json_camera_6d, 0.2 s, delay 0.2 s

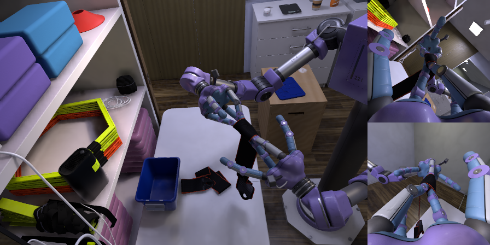R 181 0 813, 55 63 -56, -61 75 25, 0, tips 0 -11 182, 116 0 177, 0 7 182, -116 0 177. L 220 54 775, -56 -64 52, -18 -52 -83, 0, tips 0 10 183, 116 0 177, 0 -8 183, -116 0 177. Camera 1140, -15 -71 -69
{"right": {"position": [0.181, 0.000, 0.813], "rotation": [-0.575, -0.202, -0.793, -0.610, 0.752, 0.250], "gripper": 0.000, "thumb": [0.000, -0.011, 0.182], "index": [0.116, 0.000, 0.177], "middle": [0.000, 0.007, 0.182], "ring": [-0.116, 0.000, 0.177]}, "left": {"position": [0.220, 0.054, 0.775], "rotation": [-0.811, 0.559, -0.175, -0.180, -0.522, -0.834], "gripper": 0.000, "thumb": [0.000, 0.010, 0.183], "index": [0.116, 0.000, 0.177], "middle": [0.000, -0.008, 0.183], "ring": [-0.116, 0.000, 0.177]}}

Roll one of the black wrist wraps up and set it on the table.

{"right": {"position": [0.181, 0.000, 0.813], "rotation": [-0.575, -0.201, -0.793, -0.609, 0.752, 0.251], "gripper": 0.000, "thumb": [0.000, 0.004, 0.174], "index": [0.115, 0.000, 0.177], "middle": [0.000, -0.011, 0.173], "ring": [-0.115, 0.000, 0.177]}, "left": {"position": [0.220, 0.054, 0.774], "rotation": [-0.811, 0.559, -0.175, -0.180, -0.522, -0.834], "gripper": 0.021, "thumb": [0.000, 0.023, 0.179], "index": [0.145, 0.000, 0.159], "middle": [0.000, -0.023, 0.179], "ring": [-0.143, 0.000, 0.160]}}
